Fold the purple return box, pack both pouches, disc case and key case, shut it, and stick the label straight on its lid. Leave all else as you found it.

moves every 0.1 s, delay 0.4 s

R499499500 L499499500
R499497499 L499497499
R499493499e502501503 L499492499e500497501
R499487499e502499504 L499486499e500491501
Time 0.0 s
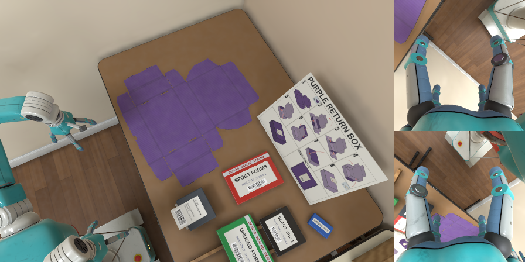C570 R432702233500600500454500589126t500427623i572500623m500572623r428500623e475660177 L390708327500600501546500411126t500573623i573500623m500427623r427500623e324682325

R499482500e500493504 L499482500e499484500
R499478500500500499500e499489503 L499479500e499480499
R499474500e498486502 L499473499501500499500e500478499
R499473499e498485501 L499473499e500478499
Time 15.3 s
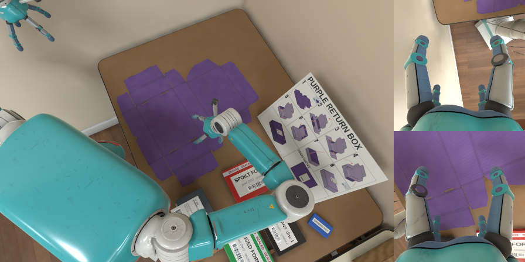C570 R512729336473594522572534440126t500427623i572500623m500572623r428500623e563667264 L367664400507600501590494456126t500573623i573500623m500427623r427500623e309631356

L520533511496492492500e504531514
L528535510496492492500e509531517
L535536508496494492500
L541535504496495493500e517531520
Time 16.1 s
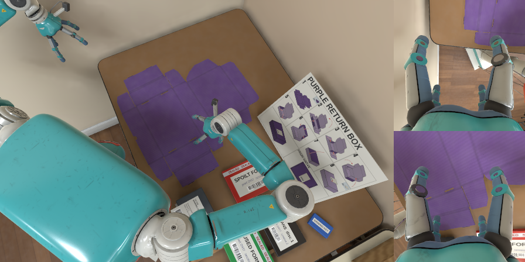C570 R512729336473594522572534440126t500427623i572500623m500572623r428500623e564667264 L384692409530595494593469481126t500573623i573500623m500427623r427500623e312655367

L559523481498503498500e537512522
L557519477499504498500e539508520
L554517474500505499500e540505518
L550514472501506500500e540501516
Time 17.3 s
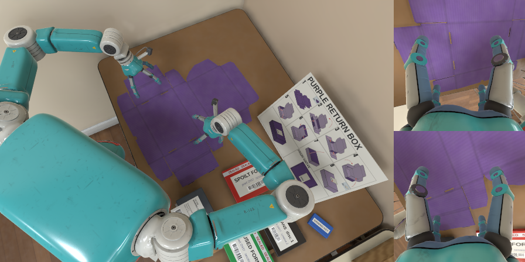C570 R512729336473594522572534440126t500427623i572500623m500572623r428500623e563667264 L448720385535592484588462471126t500573623i573500623m500427623r427500623e357669391

L504501493501502500500e507496501
L502500497e504499500
L500499499500500500500
hold
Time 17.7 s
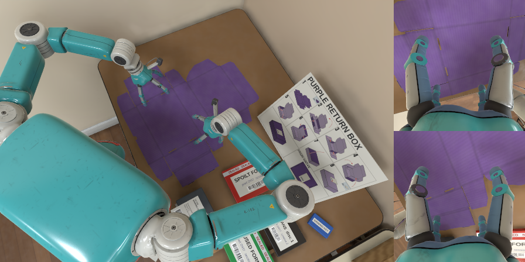C570 R512729336473594522572534440126t500427623i572500623m500572623r428500623e563666264 L457723377532594486586465463126t500573623i573500623m500427623r427500623e367666393

hold
hold
hold
hold
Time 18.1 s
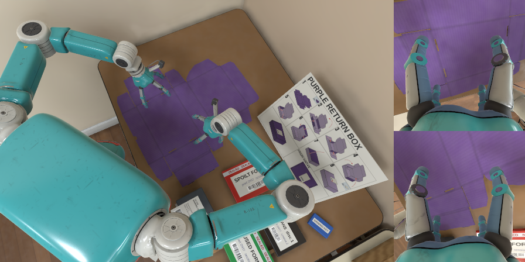C570 R512729336473594522572534440126t500427623i572500623m500572623r428500623e563666264 L458724375531594486586466462126t500573623i573500623m500427623r427500623e369665393

L499497499
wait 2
Rt500501500i499500500m500499500r501500500 L500499500t500499500i499500500m500501500r501500500
R499502500t500509500i491500500m500491500r509500500 L502503505t500491500i491500500m500509500r509500500
R499507500t500512500i488500500m500488500r512500500 L505508512t500488500i488500500m500512500r512500500
R499515501500500499500t500511499i489500499m500489499r511500499 L510515522t500489500i489500500m500511500r511500500
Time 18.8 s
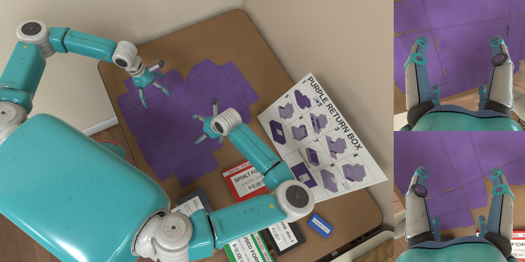C570 R512729336473594522572534440126t500427623i572500623m500572623r428500623e563667264 L457724375531594486586466462126t500573623i573500623m500427623r427500623e369665393

R498521502t500506500i498500500m500498500r502500500 L514522530i497500500m500503500r503500500
R497524503t500507502i486500502m500486502r514500502 L515526533t500493502i486500502m500514502r514500502
R498524503t500496500i497500500m500497500r503500500 L515526533t500504500i498500500m500502500r502500500
R498519501t500499499 L512524527t500501499i499500499m500501499r501500499
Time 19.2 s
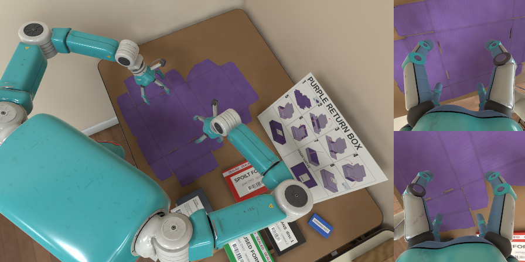C570 R512731336473594522572534440115t500436624i564500624m500564624r436500624e563668264 L459726378531594486586466462116t500564624i564500624m500436624r436500624e370666393

R499513500t500501499 L508522518t500499499
R499507499t500513500i482500499m500482499r518500499 L503516509t500490500i486500500m500514500r514500500
R500503499t500502500i501500500m500501500r499500500 L501509503t500475498i465500495m500535495r535500495
L500503499t500501500i503500500m500497500r497500500
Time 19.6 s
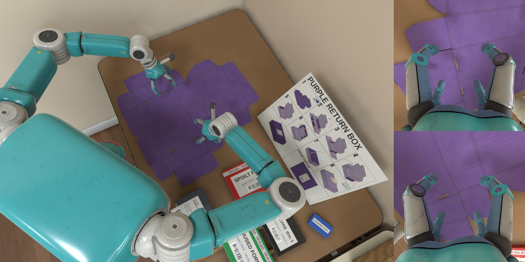C570 R511742338474594521572534440100t500441624i554500624m500554624r446500624e561674266 L466738394531594486586466462101t500559624i555500624m500445624r445500624e378673391

hold
Ri504500499m500504499r496500499 Li520500500m500480500r480500500
Lt500505499
R500499499 L500499500
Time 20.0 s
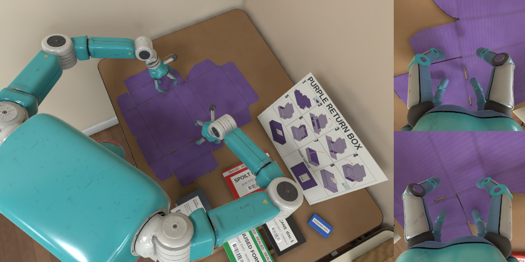C570 R511746338474594522572534440090t500447624i550500624m500550624r450500624e561676266 L468745397531594486586466462066t500543623i536500623m500464623r464500623e382677390

R500500499 L500500500
R499502499 L500501499
R499502500 L499502499
R499502500 L499502499
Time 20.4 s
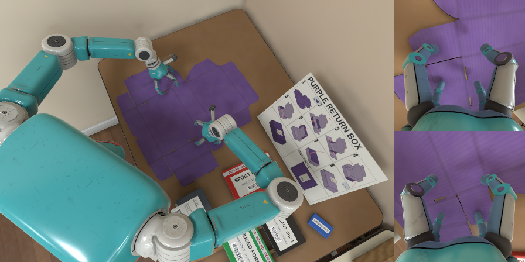C570 R511746338474594522572534440099t500444623i556500623m500556623r444500623e561676266 L467745397531594486586466462099t500557623i556500623m500444623r444500623e382677390

L500502500
R500502499 L500502500
Rm500500501
Lm500499501
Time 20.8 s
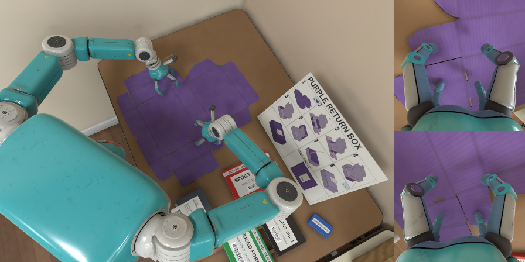C570 R511746338475594522572533440100t500444623i556500623m500557623r444500623e560677266 L467746397531594486586466462100t500557623i557500623m500444623r443500623e382678389

L500502499
hold
Rm500501501 Lm500498501
R502502503
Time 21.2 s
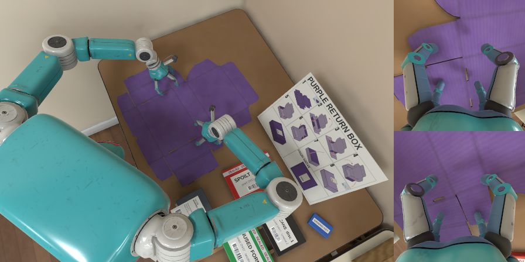C570 R511746337475594521572533439099t500444623i557500623m500556623r443500623e560677266 L467746397531594486586466462099t500557623i557500623m500444623r443500623e382678389

R505502507 L499502500
R511502514m500502501 L498502500
R515501518 L497502500
R516501520 L497503500m500497500
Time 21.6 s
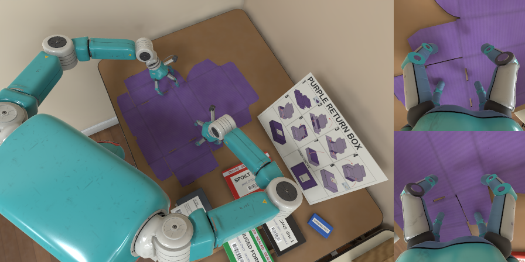C570 R511746337475594521572533439099t500444623i557500623m500556623r443500623e560677267 L468746397530594487586467462100t500557623i557500623m500444623r443500623e383678389

R516501520m500504500 L496503500m500496499
R516501521m500504499 L495502499m500494499
R515501522m500502499 L494502498
R514500521 L494502496m500491499
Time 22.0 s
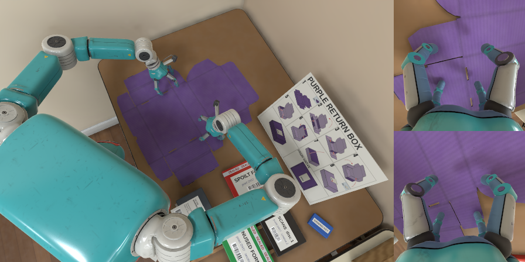C570 R516746344475594521572533439098t500444623i557500623m500555624r443500623e559676269 L467746398531594487586467462098t500557623i557500623m500446624r443500623e382678390

R514500521 L494503495m500491499
R514500522 L495503495m500491499
R513501523m500499500 L496503495
R513501522m500499500 L497503495m500491499
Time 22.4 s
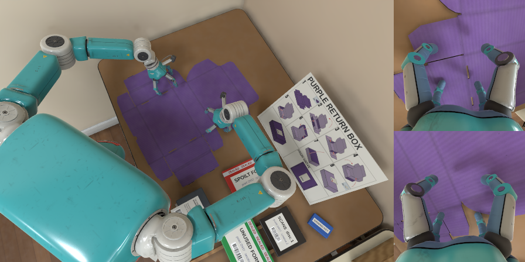C570 R523747353474594521572533439100t500444623i557500623m500557623r443500623e557677274 L466746397531594487586466462097t500557623i557500623m500447623r443500623e380678390

R512501522m500500501 L498503496m500492500
R512501523m500501500 L499503496
R511501522
R508501517m500502500 L498503497m500495500
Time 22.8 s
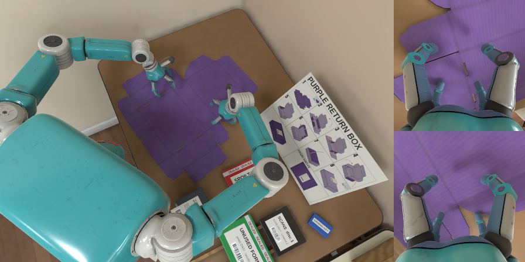C570 R528747361474594521572533439100t500444623i557500623m500557623r443500623e553678281 L464746396531594487586466462100t500557623i557500623m500444623r443500623e379677390

R505501512
hold
R501501502
Rm500502501 Lm500496500
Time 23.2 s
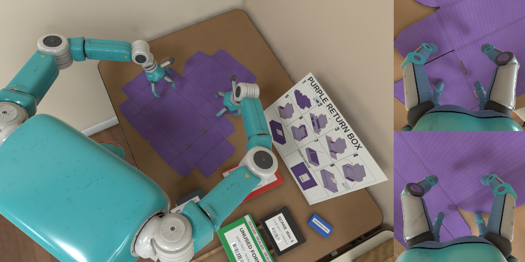C570 R534747371475594521572533439099t500444623i557500623m500556623r443500623e547678290 L464746395531594487586467462102t500557623i557500623m500442623r443500623e379677390

R500501500
hold
R500501500501499501500
R501501502502499501500 Lm500497499
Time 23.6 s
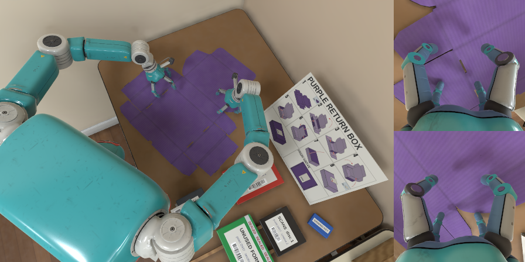C570 R535747374475594521572533439099t500444623i557500623m500556623r443500623e544678293 L464746394531594487586467461102t500557623i557500623m500442623r443500623e378677390

R502501506504500500500m500502500
R504500511507500500500 Lm500497500
R505499515509499500500m500502500
R505499517509499500500
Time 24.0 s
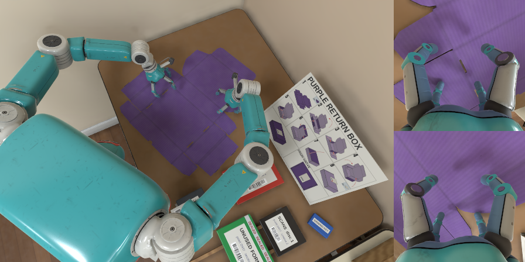C570 R535747374474594522572533440100t500444623i557500623m500557623r443500623e544678293 L464746394531594487586467461101t500557623i557500623m500442623r443500623e378677390

R504499518510499500500
R504499519510499500500
R504499519510499500500m500499501
R503499519510498500500
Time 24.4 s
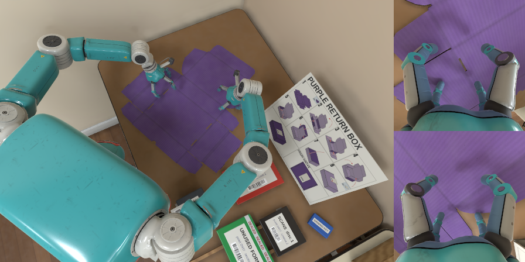C570 R537746379475592530573538443101t500444623i557500623m500558623r443500623e543679293 L464746394531594487586467462100t500557623i557500623m500443623r443500623e378677390

R502500518510498500500
R501500514508499500500m500498501
R500500509506499501500
R499501505
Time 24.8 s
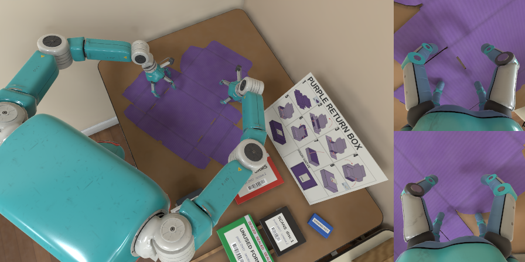C570 R540745387476588542574545449102t500444623i557500623m500559623r443500623e540680296 L464746394531594487586467462100t500557623i557500623m500443623r443500623e378677390

Rm500498500
hold
Rm500498500
R498500500
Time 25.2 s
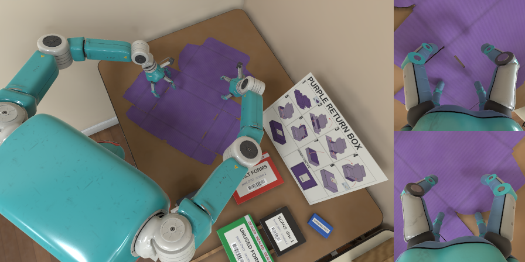C570 R541745393476583550575549455101t500444623i557500623m500558623r443500623e536681299 L464746394531594487586467462101t500557623i557500623m500443623r443500623e378677390

R498497500 L499500499
R499492499 L498495500m500497500
R501484494498500501500 L498487504
R505480486495500500500 L498481509m500501500
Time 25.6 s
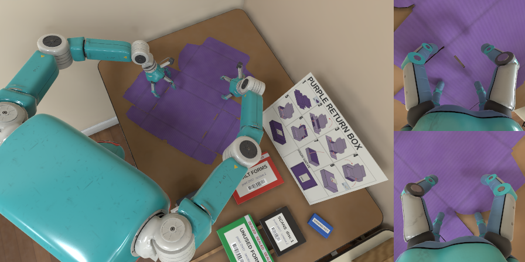C570 R541745393476583550575549455100t500444623i557500623m500557623r443500623e536682299 L464746394530594487586467462101t500557623i557500623m500443623r443500623e378677390

R507486476491501500500m500501500 L500485523m500502500
R509495467486501501500m500501500 L503492536m500503500
R510498464484501501500 L504495541m500502500
R509498466485501501500 L503496538
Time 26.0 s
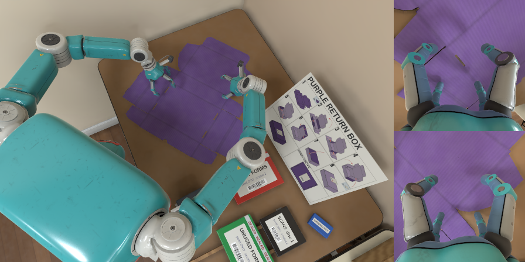C570 R541741391475584548574548454099t500444623i557500623m500556623r443500623e538680297 L463743396531594486586466462103t500557623i557500623m500440623r443500623e377676391

R506498473489500501500 L501497529
R504498482493500501500 L501497518
R501499491496500500500 L501498508
hold
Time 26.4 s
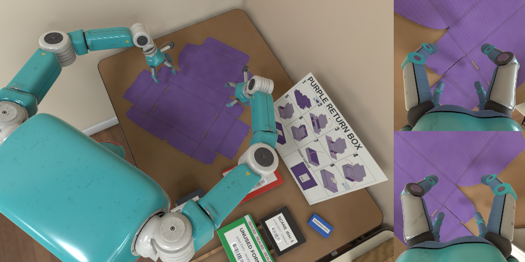C570 R545739379475591533573540445100t500444623i557500623m500557623r443500623e546676292 L464740409531594486586466462101t500557623i557500623m500443623r443500623e382674391

R499498499500500500500
hold
hold
R500505500 L499504500500499499500
